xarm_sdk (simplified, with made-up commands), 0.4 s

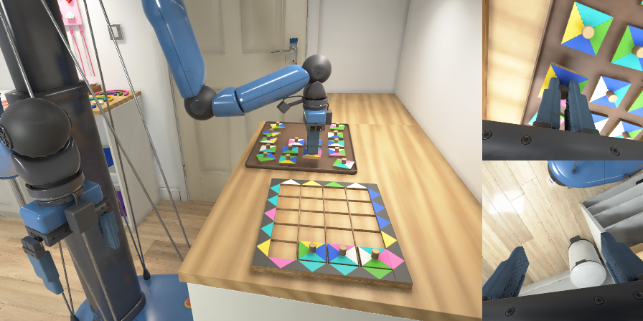R 258 -239 84, 0 0 -100, 0 100 0, 94. L 437 373 55, 0 0 -100, -40 92 0, 12. Base. Camera 672 -436 430, -46 77 -44, 87 48 -5
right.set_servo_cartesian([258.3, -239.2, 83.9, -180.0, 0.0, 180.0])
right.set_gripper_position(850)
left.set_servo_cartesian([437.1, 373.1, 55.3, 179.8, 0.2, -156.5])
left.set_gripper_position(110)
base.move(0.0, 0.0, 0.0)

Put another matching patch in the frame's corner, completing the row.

right.set_servo_cartesian([258.4, -239.3, 83.9, -180.0, 0.0, 180.0])
left.set_servo_cartesian([449.6, 301.2, 66.4, 179.6, -0.1, -172.6])
left.set_gripper_position(56)
base.move(0.1, -0.1, 0.0)
